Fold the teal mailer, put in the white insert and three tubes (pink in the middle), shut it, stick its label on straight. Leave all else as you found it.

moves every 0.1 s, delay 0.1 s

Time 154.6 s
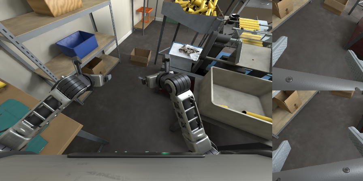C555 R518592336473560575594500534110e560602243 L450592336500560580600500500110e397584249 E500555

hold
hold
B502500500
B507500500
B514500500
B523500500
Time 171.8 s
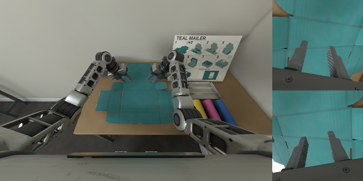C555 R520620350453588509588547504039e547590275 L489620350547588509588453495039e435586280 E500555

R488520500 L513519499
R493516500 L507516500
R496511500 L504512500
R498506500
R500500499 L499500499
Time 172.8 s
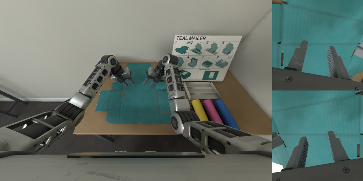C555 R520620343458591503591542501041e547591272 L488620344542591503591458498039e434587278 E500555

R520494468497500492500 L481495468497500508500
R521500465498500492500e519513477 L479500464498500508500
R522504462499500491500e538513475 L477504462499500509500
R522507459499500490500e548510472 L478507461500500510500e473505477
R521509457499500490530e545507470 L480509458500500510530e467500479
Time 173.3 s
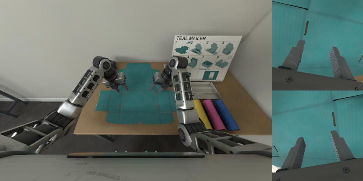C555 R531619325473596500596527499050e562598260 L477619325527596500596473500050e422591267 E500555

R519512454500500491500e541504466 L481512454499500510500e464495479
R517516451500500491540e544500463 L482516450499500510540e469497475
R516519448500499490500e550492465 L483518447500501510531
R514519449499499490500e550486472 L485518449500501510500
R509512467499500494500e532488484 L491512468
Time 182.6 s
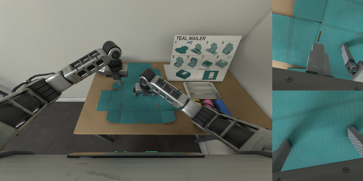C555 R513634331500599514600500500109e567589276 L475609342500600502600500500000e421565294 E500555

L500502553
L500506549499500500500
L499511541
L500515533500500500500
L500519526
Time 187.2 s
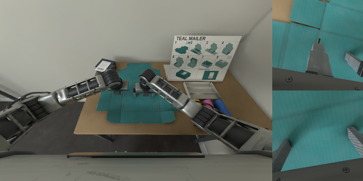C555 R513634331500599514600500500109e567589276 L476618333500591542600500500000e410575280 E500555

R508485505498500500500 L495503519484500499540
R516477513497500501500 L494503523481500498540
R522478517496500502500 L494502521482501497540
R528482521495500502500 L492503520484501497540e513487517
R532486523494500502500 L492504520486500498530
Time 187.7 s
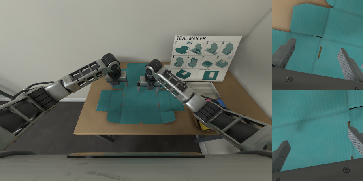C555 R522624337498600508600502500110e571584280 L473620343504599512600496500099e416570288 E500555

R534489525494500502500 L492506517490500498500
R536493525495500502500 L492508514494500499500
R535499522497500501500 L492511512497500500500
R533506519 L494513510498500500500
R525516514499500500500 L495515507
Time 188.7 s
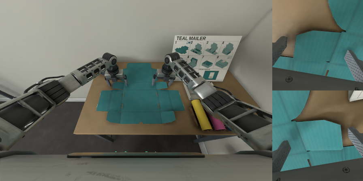C555 R545633351495600499600505500110e575578285 L468633352505600500600495500110e425570292 E500555

R500508500 L500508500
R500508500 L500509500
L500509500
L500509500
hold
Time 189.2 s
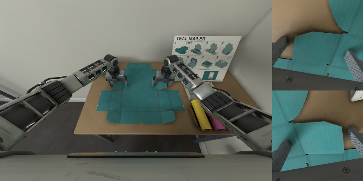C555 R545634352496600500600504500110e575578286 L468634352503600501600497500110e426570293 E500555

R499505501
hold
hold
R495502498 L505504499
R491499496500500502500 L510500497499501497500
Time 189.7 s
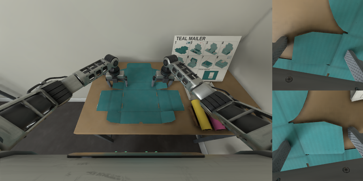C555 R544634352497600500600503499110e574578285 L468634352502600500600498500110e427570293 E500555

R487498496 L515499497
R489497498 L515498498
R493496500 L509496500
R492494501 L508493500
R492491501 L508490500
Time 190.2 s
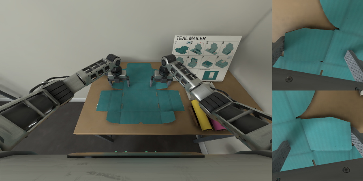C555 R541633350496600500600504499110e574578285 L472632351503600500600497500110e428570293 E500555

R493489500 L508488500
R493487500 L508487500
R493486500 L508486500
R492486500 L508485500
R492486500 L508486500
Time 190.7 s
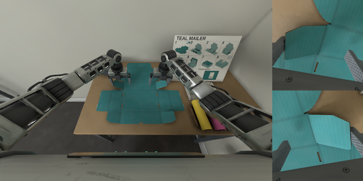C555 R538626350495600500600505499110e573577286 L475625351505600500600495499110e428568294 E500555

R493487500 L507487501
R493488501500500501478 L507488500500500499478
R496491500500500506500 L504490500500500494500
R499492500501500512468 L500492500501500488460e483501495
R501493500503500517500 L499494500503500483472
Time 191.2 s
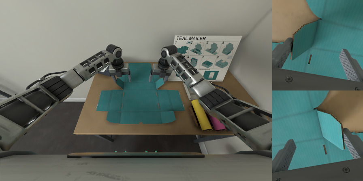C555 R535620350486599501599514499061e574577286 L477619351514599500599486499063e425567294 E500555

R499494499505499519477e519508484 L501494500505501480476
R493494499507499520500 L506494500507501480500
R486496500507499518500 L514495500507501482500
R477501500504499513500 L524500499504501487500
R470506500501499508500 L529507500501500493500
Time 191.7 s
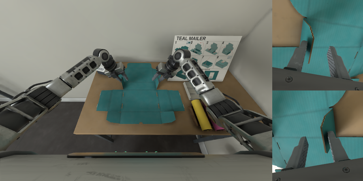C555 R530618350456589510590544504038e579582279 L483617351544589509590456495039e418573287 E500555

R470513500 L529514500500500497500
R475519500 L525519499
R482521500 L518521499
R488520500 L512520499
R493516500 L507516500
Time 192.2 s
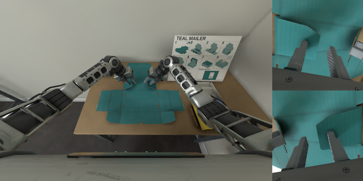C555 R518626350453588509588547504038e571585279 L495626351547588509588454494039e427577287 E500555

R496512500 L504512500
R498507500 L502506500
R500502498 L500502499
R505491492497500498500 L495492493497500501500
R512480484494500496500 L488481485494500504500
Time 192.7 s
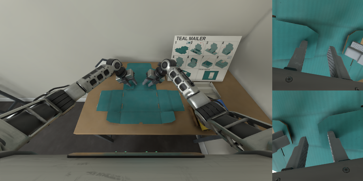C555 R518628349454589508589545504038e571585278 L495627349546589508589454495039e427577287 E500555

R518475479494500495500 L482475479494500506500
R522479474494501493517 L479478474494500507516
R526488466495501491500 L473487466495499509500
R531495459497500489500 L468494459497500511500
R534501454499500487500 L466501454499500513500e466498482
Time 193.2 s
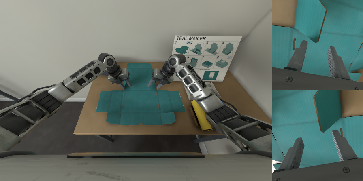C555 R530619333468595501595532499055e583586272 L482618334532595500595468499039e414575282 E500555

R533505453499500486522 L467506453500500514538
R528509454499500487500 L472510454499500513500
R522511457500499489522 L478511457499501511540
R514513459500499491500 L485512459499501509523
R508514459499500492511 L491514460500500508520
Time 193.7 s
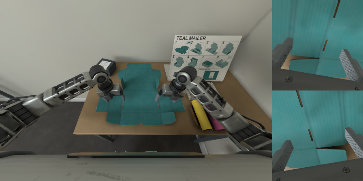C555 R544623309489599501599511500099e595587256 L469623310511599500599489499100e401575272 E500555

R503515458499500495500 L497516458500500506500
R500515460500500497500 L500515460
R499510475 L502509474499500501500
R499504491
R500501500499500500500
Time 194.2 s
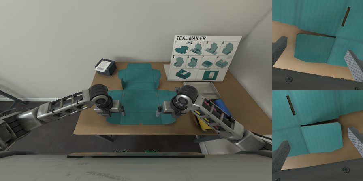C555 R544629294495600501600505499110e599587245 L468628294505600500600495499110e399578266 E500555

hold
L500500500
hold
L500500500
L500499499
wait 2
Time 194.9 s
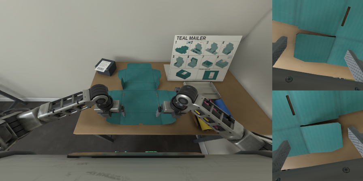C555 R544629294495600500600505499110e599587245 L468628294505600500600495499110e399578266 E500555

hold
R498506497 L502507497
R496512495 L505512494
R494511496 L507511495
R493506498 L508506499
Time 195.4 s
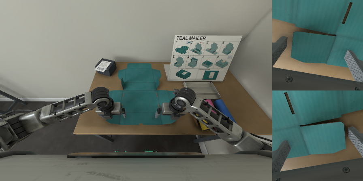C555 R543632292495600500600505499110e598588244 L470632293505600499600495499110e400580265 E500555

R492503500 L508503500
R492501500 L507501500
R493498500 L507498500
R492495500 L508495500
R492492499 L508491500
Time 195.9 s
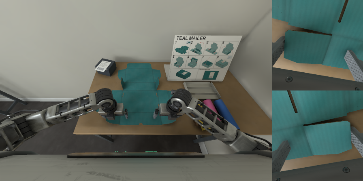C555 R541632292497600500600503499110e596589246 L472632293503600499600497500110e403581266 E500555

R492489499 L508488500
R492487500 L508487500
R492486500 L508486500
R492486500e501496511 L508486500
R492486500e504492515 L508485501
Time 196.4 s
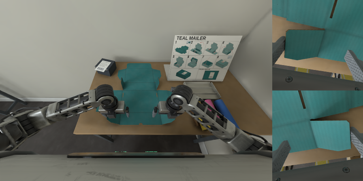C555 R538625292495600500600505499110e595589249 L475625292505600499600495499110e405581269 E500555

R493488500e503493514 L508487501
R493489500500500501478e502495511 L507489500500500499478
R496490500500500506500e511491504 L504491500500500494500
R500492500500500512467e522485495 L501492500501500488462
R501494499500500517500e527484485 L499493500500500483500
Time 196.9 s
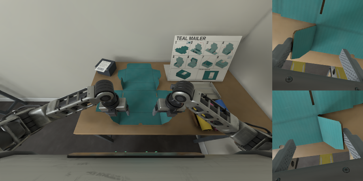C555 R535620292487599500599513499061e600584253 L477619293514599500599486499062e403580268 E500555

R498493499500499520478e524486478 L501493500500500481477
R492493500500500520500 L507493500500500480500
R486495500500500518500 L514495500500500481500
R477501500500500513500 L523501500500500487500
R471507501500500508500 L529506500500500493500
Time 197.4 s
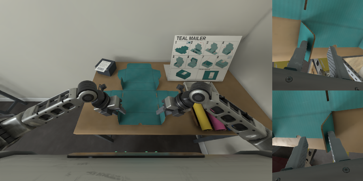C555 R530617292456590500590544500039e606581244 L483617293544590500590456499039e395578259 E500555

R471514501 L530513500
R475518500 L525519500500499499500
R482520500 L518521500e514510502
R488519500 L512519500
R493516500 L507516500
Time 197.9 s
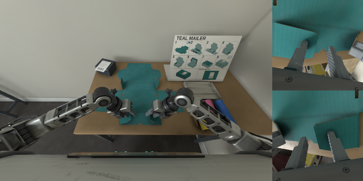C555 R518626292453588500588547499039e597589245 L495626293547588500588453500039e405585261 E500555

R496512499 L504512499
R498506500 L502506500
R499501503500500499500 L500502498
R501493522501500494500 L498497487500501502500
R502486545503501489516 L494491474500501504500
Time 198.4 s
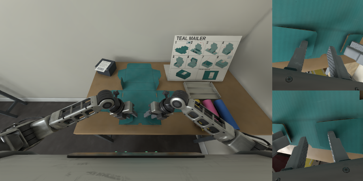C555 R517628296457590500590543500039e594590249 L495628291546589500589454499039e405586260 E500555

R500489556504501483500 L489489471500500507500
R496497557506501479500 L484490473500499510462
R492505557508502475500 L478493479502499515500
R491509554509502474540 L471495485503500520500
R494515534506501483540 L465497491504500524500
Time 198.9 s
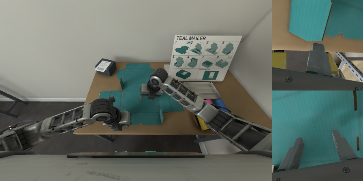C555 R514628325495599512600505500085e574586276 L485623278524597503597476499000e404586259 E500555

R498520512503501494526 L464498494504499525500
R501519501501500500500 L477498500502499517500
R501514499 L492499505
R500512500500500500500 L499500506
R500515499
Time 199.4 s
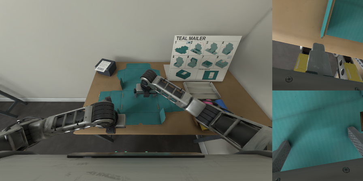C555 R514634329500599514600500500110e571587277 L475623278500600507600500500000e406585263 E500555

R500516499
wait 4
L500500502
L499500503
hold
L500501502
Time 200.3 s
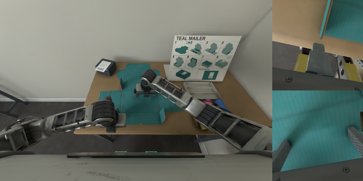C555 R514634329500599514600500500110e570587277 L475623279500600507600500500000e406585263 E500555

hold
L500500502
L498500507
L497500512500499500500
L498497514
L499493514e501494511
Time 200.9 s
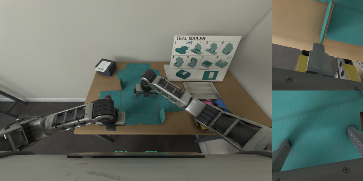C555 R514634329500599514600500500110e570587277 L475622282500600507600500500000e406585264 E500555

L500490516e500491516
L499489519e499486520
L499489520e498484521
L500491521e498484519
L500493522e500488515
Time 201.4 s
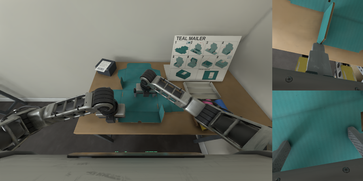C555 R513634330500599515600500499109e570587278 L475617288500600506600500500000e405578274 E500555

L499495523e501492510
L499498523e502494508
L499500523
L499503523
L499505523
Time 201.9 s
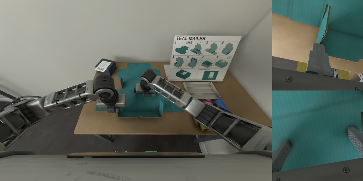C555 R513634330500599515600500499109e570587278 L475614299500600507600500500000e406575279 E500555

L499508521
L499511520
L499513518
L498514516
L498515513
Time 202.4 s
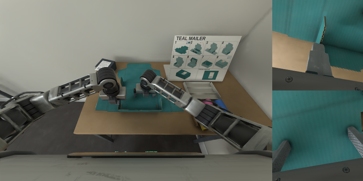C555 R513634330500599515600500499109e570587278 L475616309501600508600499501000e408574281 E500555

L498514512
L498500514
L498485519
L499480532499500500500
L500484541498500500500
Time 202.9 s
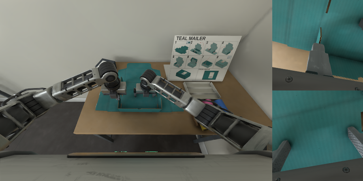C555 R513634330500599515600500499109e570587277 L474612317500600507600500501000e410571285 E500555

L500491549498500500500
L500496553498500500500
L499498555498500500500
L499499556498500500500
L500503554498500500500
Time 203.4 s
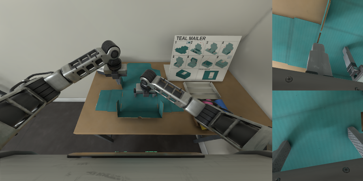C555 R513634330500599515600500499109e570587277 L474608344500600502600500501000e423563296 E500555

L500507550
L500512543500500500500
L500518537500500500500
L499525522
L499533504
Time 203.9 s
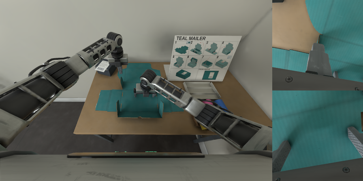C555 R513634330500599515600500499109e570587277 L474614366500600499600500501000e441556303 E500555

L499529496
L500515497
hold
hold
hold
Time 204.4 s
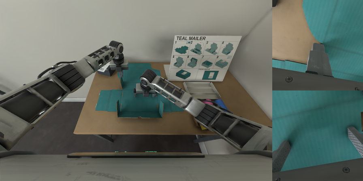C555 R513634330500599515600500499109e570587277 L474622365500600500600500501000e441559301 E500555

hold
hold
L500502502
hold
L501502502
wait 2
L501501497499501500500
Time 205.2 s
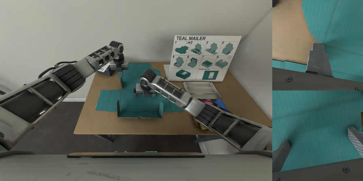C555 R513634330500599515600500499109e570587277 L474622365500600500600500501000e442559301 E500555

L503501493499503500500
L502498490
L500495489501501500500
L499492489508500500500
L499491488515500500500
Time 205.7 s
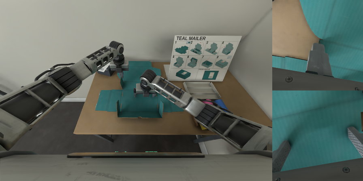C555 R513634330500599515600500499109e570587277 L475620361500600503600500498000e433563299 E500555

L499492485521500500500
R502516498 L500493483524500500500
L501494480519500500500
L501496478511500499500
L501499478504500500500
